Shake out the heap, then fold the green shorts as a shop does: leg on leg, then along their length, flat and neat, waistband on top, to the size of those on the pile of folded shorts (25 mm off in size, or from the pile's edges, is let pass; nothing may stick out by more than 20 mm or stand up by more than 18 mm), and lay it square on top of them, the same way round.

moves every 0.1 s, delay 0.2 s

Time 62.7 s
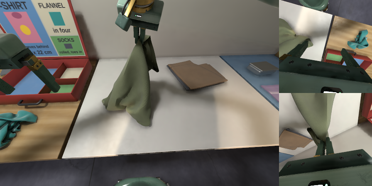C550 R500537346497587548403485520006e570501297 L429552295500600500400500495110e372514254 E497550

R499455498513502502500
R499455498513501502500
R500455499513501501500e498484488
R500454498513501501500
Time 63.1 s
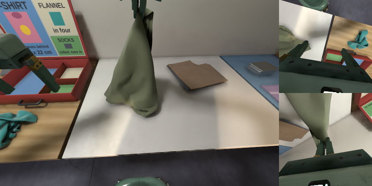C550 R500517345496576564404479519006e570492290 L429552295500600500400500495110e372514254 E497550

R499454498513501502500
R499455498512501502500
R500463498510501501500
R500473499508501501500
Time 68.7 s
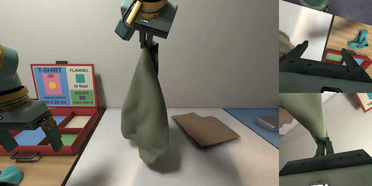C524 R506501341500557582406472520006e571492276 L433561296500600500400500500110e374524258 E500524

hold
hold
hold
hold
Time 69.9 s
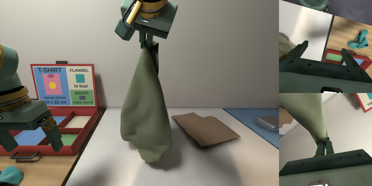C524 R506501341500557582406472520006e571492276 L433561296500600500400500500110e374524258 E500524

hold
hold
hold
hold
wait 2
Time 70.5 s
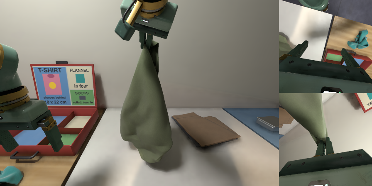C524 R506501341500557582406472520006e571492276 L433561296500600500400500500110e374524258 E500524

hold
hold
hold
hold
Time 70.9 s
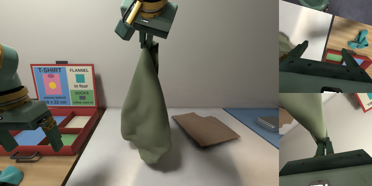C524 R506501341500557582406472520006e571492276 L433561296500600500400500500110e374524258 E500524

hold
hold
hold
hold
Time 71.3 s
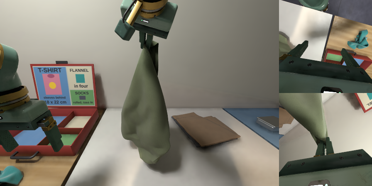C524 R506501341500557582406472520006e571492276 L433561296500600500400500500110e374524258 E500524

hold
hold
hold
hold
hold
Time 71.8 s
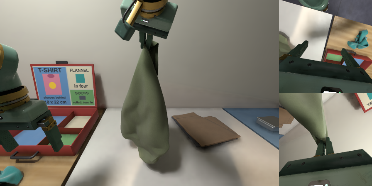C524 R506501341500557582406472520006e571492276 L433561296500600500400500500110e374524258 E500524

hold
hold
hold
hold
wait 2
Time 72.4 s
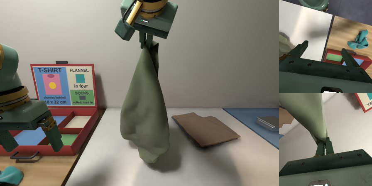C524 R506501341500557582406472520006e571492276 L433561296500600500400500500110e374524258 E500524

hold
hold
hold
hold
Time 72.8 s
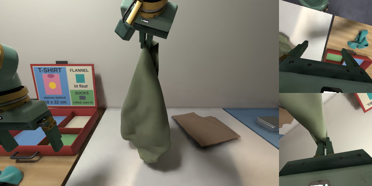C524 R506501341500557582406472520006e571492276 L433561296500600500400500500110e374524258 E500524

hold
hold
hold
hold
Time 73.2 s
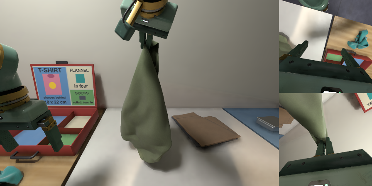C524 R506501341500557582406472520006e571492276 L433561296500600500400500500110e374524258 E500524

hold
hold
hold
hold
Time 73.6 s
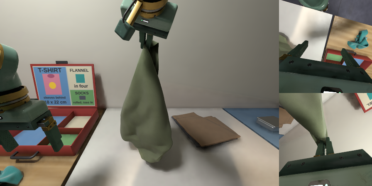C524 R506501341500557582406472520006e571492276 L433561296500600500400500500110e374524258 E500524

hold
hold
hold
hold
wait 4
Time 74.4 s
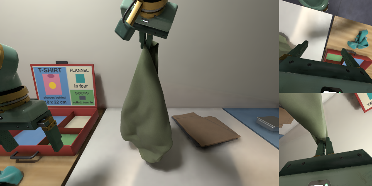C524 R506501341500557582406472520006e571492276 L433561296500600500400500500110e374524258 E500524

hold
hold
hold
hold
R501498499499503502500 L501499500502501499500
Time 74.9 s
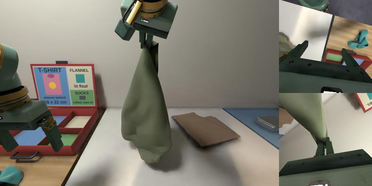C524 R506501341500557582406472520006e571492276 L433561296500600500400500500110e374524258 E500524

R501498498498506505500 L503498500503503498500
R501498497497509507500 L504497501505504497500
R502498496496512509500 L505497502507505497497
R502498496496513510500 L506497501507505496500
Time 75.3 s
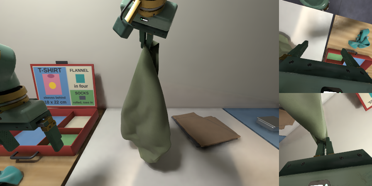C524 R506501341503559580409468527006e569491275 L434561296503600504400502503110e373525257 E500524

R502498496496514511500 L506497501507505496500
R502498497496514511500 L506496502508506496500
R501498497496513510500 L506496502508506496500
R501498496496513510500 L506496501507505496500
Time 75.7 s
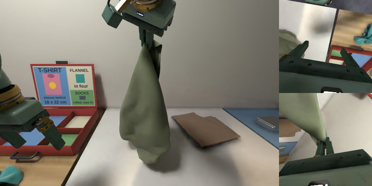C524 R507500340509566575423457546006e565490274 L436559297509599514401507511107e371527255 E500524

R501498496496513511500 L506496501507505496497
R502498496495513511500 L506496501508506496500
R502498496495514510500 L506497502508506496500
R501498496496514510500 L506496502507505496500
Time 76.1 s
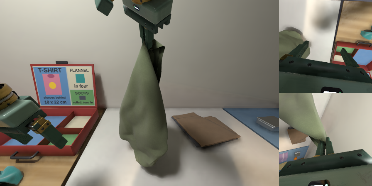C524 R507500339512572568441450563006e561490274 L439558298516596524403511521104e369530253 E500524

R500498496496513510500 L506496501507505496500
R501499496496513510500 L506496501507505496500
R501498495496513511500 L506496501507505496497
R500498496496513511500 L506496501508506496500
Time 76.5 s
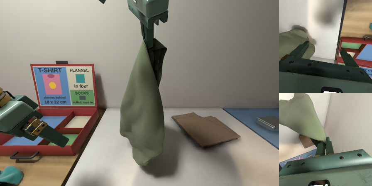C524 R508500337513579560464447577006e556489273 L441556299524591533406514530104e368533251 E500524

R500498496495513510500 L507495501508506496500
R500498496495513510500 L506495501507505496500
R500498496496514511500 L506496501507505496500
R500498496496514511500 L506496501507506496500
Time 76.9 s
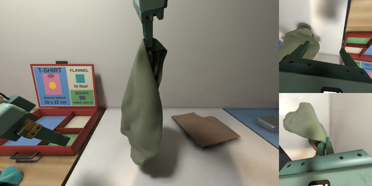C524 R508499336512585552489449586006e553489273 L444555300532586541409515540101e366535248 E500524

R500498496496513510500 L506495501508506496496
R500498496496513510500 L506495501508505496500
R500498496495513511500 L507495501507505496500
R500497496495513511500 L507496501507506496500
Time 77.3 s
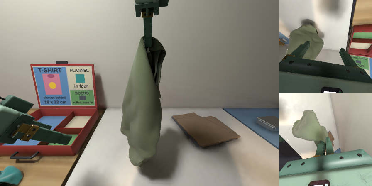C524 R508499335507589544515455588006e551490273 L447553301540579547414515549097e365538244 E500524

R500497496496513510500 L506496500507506496500
R499497496496513510500 L506495500508505496500
R500498496496513511500 L506495500508505496497
R500498497496513511500 L506495500507506496500
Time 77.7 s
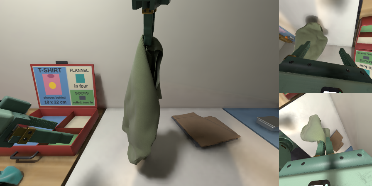C524 R507498333501593537539466586006e549490273 L449551301549571551419514557097e364540241 E500524

R500497497495513511500 L506495500507506496500
R499497496495513511500e502504505 L506495500507505496500
R499497496496513510500 L506495500507505495500
R500497497496513510500 L506495501507506496500
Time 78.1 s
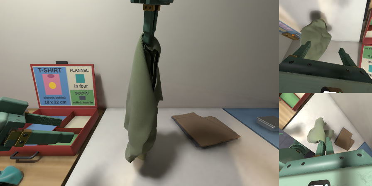C524 R507498332492595530560480577006e550492275 L452549302557562554425512565094e363542238 E500524

R499497496496513511500 L505495501507506496497
R499497496496513511500 L503496501
R499497497496513510500
R499498498497508506500
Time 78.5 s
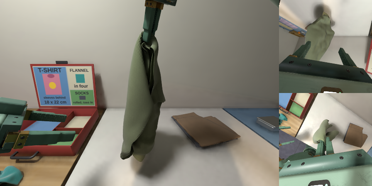C524 R507497331483595527576496564006e554493277 L454547302565553555431509572091e362544235 E500524

hold
hold
hold
hold
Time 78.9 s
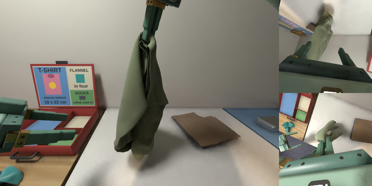C524 R506497331478594525582504557006e555493278 L454547302565553555432509572091e362544235 E500524

hold
hold
L500499498
hold
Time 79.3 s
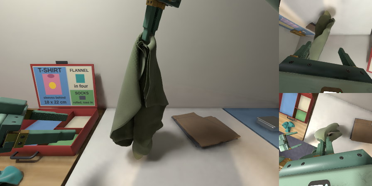C524 R506497331478594525582504557006e555493278 L454547302565553555432509572091e362544235 E500524

hold
hold
hold
hold
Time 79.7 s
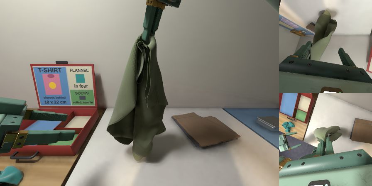C524 R506497331478594525582504557006e555493278 L454547302565553555432509572091e362544235 E500524

hold
hold
hold
hold
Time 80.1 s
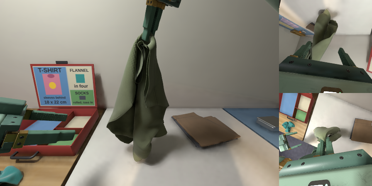C524 R506497331478594525582504557006e555493278 L454547302565553555432509572091e362544235 E500524

hold
hold
hold
hold
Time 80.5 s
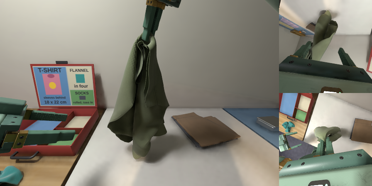C524 R506497331478594525582504557006e555493278 L454547302565553555432509572091e362544235 E500524

hold
hold
hold
hold
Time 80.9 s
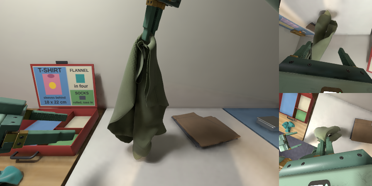C524 R506497331478594525582504557006e555493278 L454547302565553555432509572091e362544235 E500524

hold
hold
hold
hold
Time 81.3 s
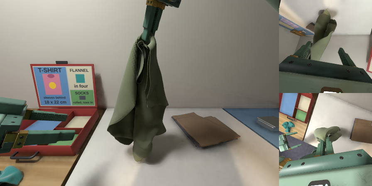C524 R506497331478594525582504557006e555493278 L454547302565553555432509572091e362544235 E500524

L501499501502503499496
L502498503504506497494
L505496505506509495500
L509495507508512494500
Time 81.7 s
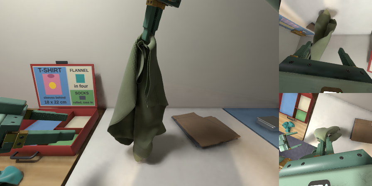C524 R506497331478594525582504557006e555493278 L455547303567551554434508575085e362544234 E500524

L514495507509513494500
L517496507509513494496
L520496506508512494500
L522496506507510494494
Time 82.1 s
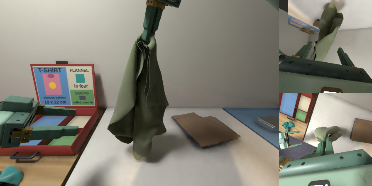C524 R506497331478594525582504557006e555493278 L459545306580539546449504586081e362545237 E500524

L528496506505505494500
L534497507503501495494e509493531
L541498507503500496500e515488538
L546497507503500496497e518486542
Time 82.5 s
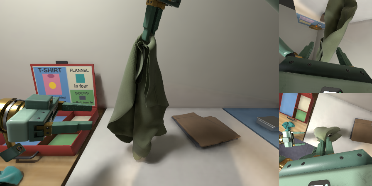C524 R506497331479594525582504557006e555493278 L471544309588528539460500591069e366544249 E500524

L542497504502500496500
L531498502501500496500
L516498500
L505498499
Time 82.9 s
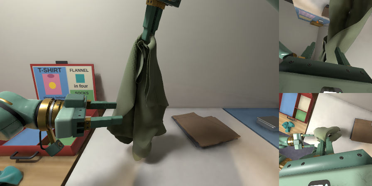C524 R506497331478594525582504557006e555493277 L489543312590522539460499592066e373540265 E500524

hold
hold
hold
hold
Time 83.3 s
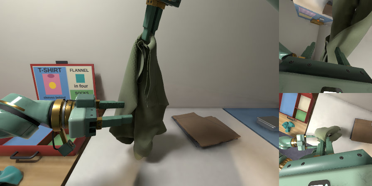C524 R506497331478594525582504557006e555493277 L491543312590520539460500592066e374540266 E500524

hold
hold
hold
hold
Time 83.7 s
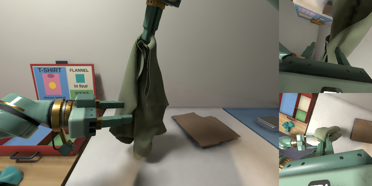C524 R506497331478594525582504557006e555493277 L491543312590520539460500592066e374540266 E500524

hold
hold
hold
hold
hold
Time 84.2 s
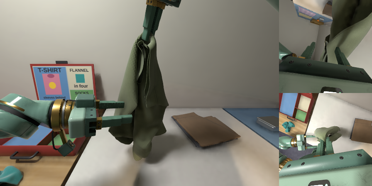C524 R506497331478594525582504557006e555493277 L491543312590520539460500592066e374540266 E500524

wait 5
L504497495500500500492
L508494490500500500474
L512493488
L516493490
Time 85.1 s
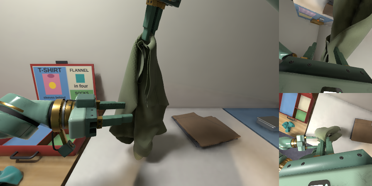C524 R506497331478594525582504557006e555493277 L493542310590520539460500592040e375540267 E500524

L521496497
L523499504
L521501507
L515501508
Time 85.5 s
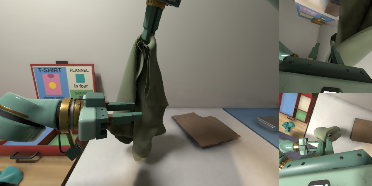C524 R506497331478594525582504557006e555493277 L501540309590520539460500592040e382539276 E500524

L505500512
L496499516
L493499516
L493499514
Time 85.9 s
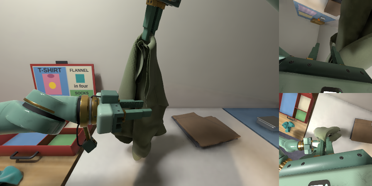C524 R506497331478594525582504557006e555493277 L504540315590520539460500592040e385540279 E500524

L496499508
hold
hold
L500500499
